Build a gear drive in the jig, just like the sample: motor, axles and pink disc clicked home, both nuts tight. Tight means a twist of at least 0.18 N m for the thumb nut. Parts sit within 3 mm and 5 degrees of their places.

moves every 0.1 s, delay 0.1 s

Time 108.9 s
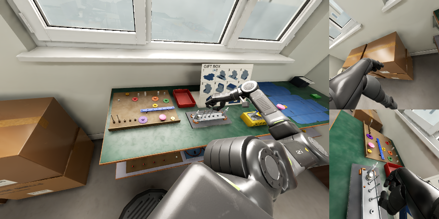C546 R589619369492600504407492536004t517534606i518561608m506543574r490540566l479539560e620577286 L391578255500600500571500429096t515512623i521394624m504394625r487393622l472396602e387544162 E454541

hold
R500502499
R499499499499500500500t501496503
R499498500
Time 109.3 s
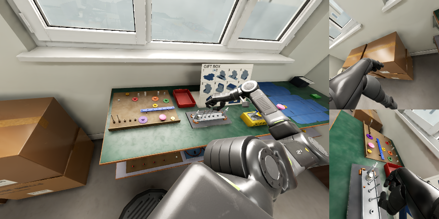C546 R589618368492600504407492536005t517532607i518561608m506543574r490540566l479539560e620576286 L391578255500600500571500429096t515512623i521394624m504394625r487393622l472396602e387544162 E454541

hold
Rt500499501
Rt501500500
Rt500501499
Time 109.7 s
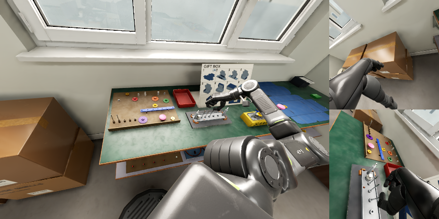C546 R589618368492600503407492536007t518530609i518561608m506543574r490540566l479539560e620576285 L391578255499600500571500429096t515512623i521394624m504394625r487393622l472396602e387544162 E454541

R493497499t500501499
R481491497t500501499
R466489495t500502498
R454492494
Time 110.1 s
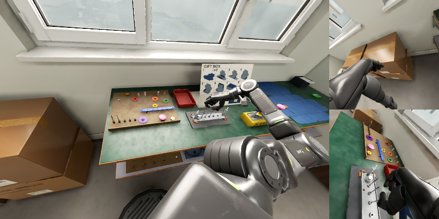C546 R585617368492600503407492536006t518531608i518561608m506543574r490540566l479539560e620576285 L391578255499600500571500429096t515512623i521394624m504394625r487393622l472396602e387544162 E454541

R447496493
R445498492e498499508
R444499492e497500511
R443499492
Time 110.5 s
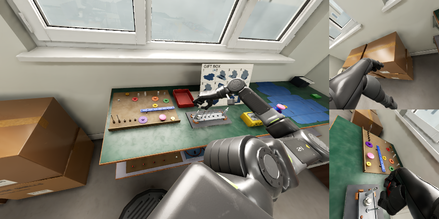C546 R565615365493600503407492536004t518533606i518561608m506543574r490540566l479539560e620575287 L391578255499600500571500429096t515512623i521394624m504394625r487393622l472396602e387544162 E454541

R443500492
R443499492
R444499492e491489529
R443499492e488488533
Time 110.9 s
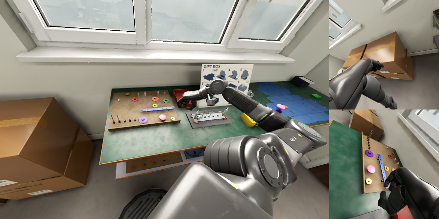C546 R541615362493600503407492536004t518533606i518561608m506543574r490540566l479539560e618571296 L391578255499600500571500429096t515512623i521394624m504394625r487393622l472396602e387544162 E454541

R444499492e483486537
R445499492e479480540
R444499492e474472544
R444500492
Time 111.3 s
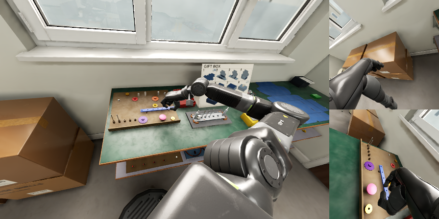C546 R518615359493600503407492536004t518533606i518561608m506543574r490540566l479539560e611564312 L391578255499600500571500429096t515512623i521394624m504394625r487393622l472396602e387544162 E454541

R445500492
R444499492
R444499492
R444499492
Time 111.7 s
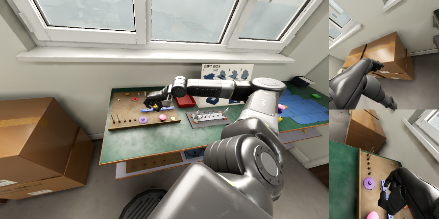C546 R494615356493600503407492535004t518533606i518561608m506543574r490540566l479539560e595553330 L391578255499600500571500429096t515512623i521394624m504394625r487393622l472396602e388544162 E454541

R444499491
R445499492
R447501492
R448502492
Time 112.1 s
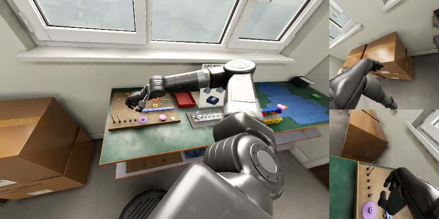C547 R471615352493600502407493536004t518533606i518561608m506543574r490540566l479539560e573546343 L391578255500600500571500429096t515512623i521394624m504394625r487393622l472396602e388544162 E454541

R457507493
R471512496
R484512497
R495505499
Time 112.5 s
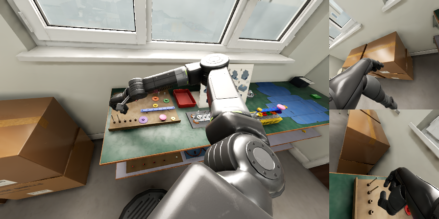C546 R453619350493600502407493536004t518533606i518561608m506543574r490540566l479539560e553547348 L391578255500600500571500429096t515512623i521394624m504394625r487393622l472396602e388544162 E454541

R500500500500500501500
hold
hold
R500508496
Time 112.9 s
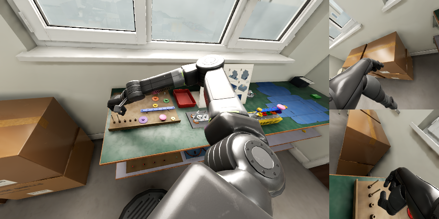C546 R451620350492600502407492536004t518533606i518561608m506543574r490540566l479539560e551548348 L391578255500600500571500429096t515512623i521394624m504394625r487393622l472396602e388544162 E454541

R499515494
R499512495
R500503498
hold
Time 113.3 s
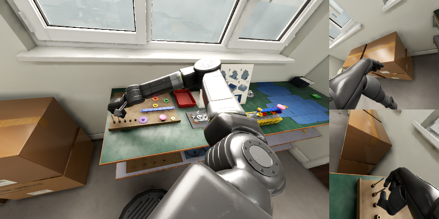C547 R450625348492600502407492536004t518533606i518561608m506543574r490540566l479539560e550550348 L391578255500600500571500429096t515512623i521394624m504394625r487393622l472396602e388544162 E454541

hold
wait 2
R502500500
hold
hold
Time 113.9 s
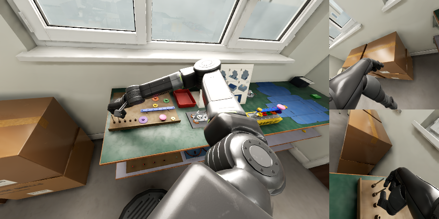C546 R450625348492600502407492536004t518533606i518561608m506543574r490540566l479539560e550550348 L391578255500600500571500429096t515512623i521394624m504394625r487393622l472396602e388544162 E454541

hold
R501499499t499504500i500495500
hold
Ri501495500
Rt500502500i501495500
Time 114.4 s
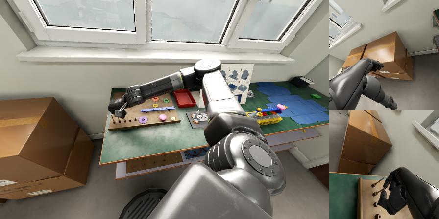C546 R451625348492600502407492536000t517536606i518557608m506543574r490540566l479539560e551551348 L391578255500600500571500429096t515512623i521394624m504394625r487393622l472396602e388544162 E454541

Ri500495500
Rt500502500i500496500
Rt500498499i500499499
Rt501503498i501496497m500500498r500500499l500500499
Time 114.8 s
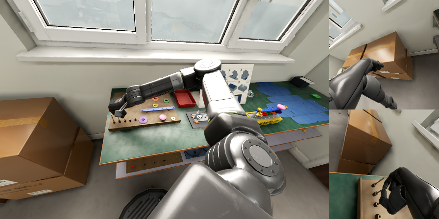C546 R451625348492600502407492536000t517537606i519553609m506543574r490540566l479539560e551551348 L391578255500600500571500429096t515512623i521394624m504394625r487393622l472396602e388544162 E454541

Rt501506496i501493495m500500497r500500497l501500497
Rt501508496i501492496m500500497
Rt501508496i502492496m500500497r500500497
Rt501509496m500500497r500500497l501500498
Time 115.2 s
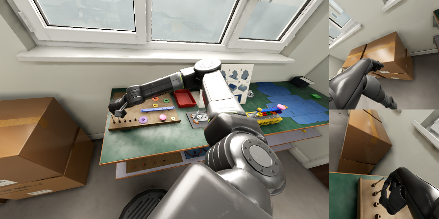C547 R451625348492600502407492536000t518538605i519552607m506543571r490540563l479539557e551551348 L391578255500600500571500429096t515512623i521394624m504394625r487393622l472396602e388544161 E454541

Rt501507497i501494497r500500498l500500498
Rt500502499i500498499m500500501r500500501l500501500
Rt500499500i500501500m500500502l500500501
Rt500498500
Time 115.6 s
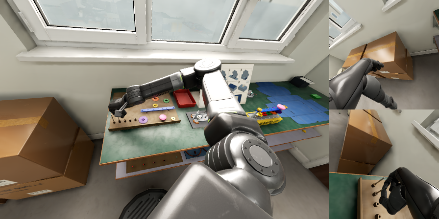C546 R451625348492600502407492536000t517538606i519552608m506543570r490540562l479540556e551551348 L391578255500600500571500429096t515512623i521394624m504394625r487393622l472396602e388544162 E454541

Rt500497500i500502500
Ri499502499
Rt500495501i499507499m500500501r500500501l500500501
Rt500497500i499507500m500500502r500500502l500500502
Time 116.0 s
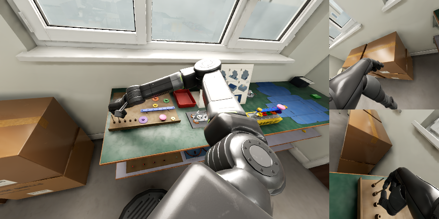C546 R451625348492600502407492536000t517535606i519554608m506543571r490540563l479539557e551551348 L391578255500600500571500429096t515512623i521394624m504394625r487393622l472396602e388544162 E454541

Rt500499500m500500502
Rm500500502r500500502
Rl500500501
Rm500500501
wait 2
R500499498
hold
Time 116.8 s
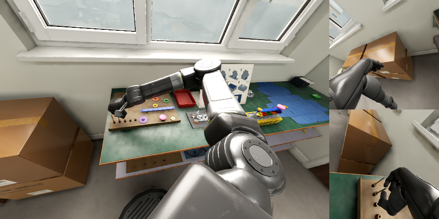C546 R451625348492600502407492536004t517533606i518561608m506543574r490540566l479539559e551551348 L391578255500600500571500429096t515512623i521394624m504394625r487393622l472396602e388544162 E454541

hold
hold
Rt500504500i500495500
hold
hold
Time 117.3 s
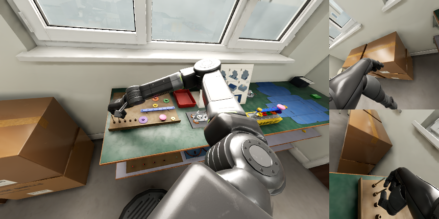C546 R451625348492600502407492536001t517535606i518559608m506543574r490540566l479539559e550551348 L391578255500600500571500429096t515512623i521394624m504394625r487393622l472396602e388544162 E454541

Rt500502500i500495500
Ri500495500
hold
Rt501500499i501498498
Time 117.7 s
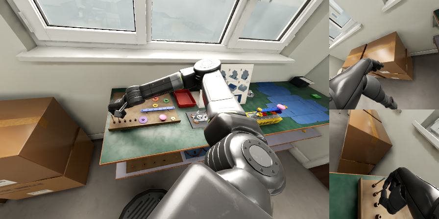C546 R451625348492600502407492536000t517537606i519554608m506543574r490540566l479539559e550551348 L391578255500600500571500429096t515512623i521394624m504394625r487393622l472396602e388544162 E454541

Rt501505496i501494495m500500498r500501498l500500498
Rt502511494i503490493m500500497r500500497
Rt501512493i502489493m500500497l501500497
Rt502513493i503488493m500500497r500500497
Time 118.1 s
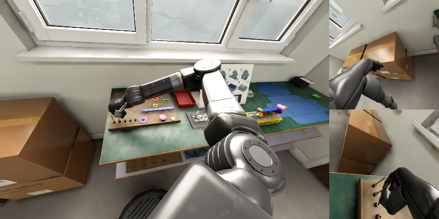C547 R451625348492600502407492536000t518538605i519552607m506543572r490540563l478539558e550551348 L391578255500600500571500429096t515512623i521394624m504394625r487393622l472396602e388544162 E454541

Rm500500497r500500497l501501498
Rt502514492i503487492m500500497l501501498
Rm500500497r500500497l500500498
R501499499m500500497l500500498
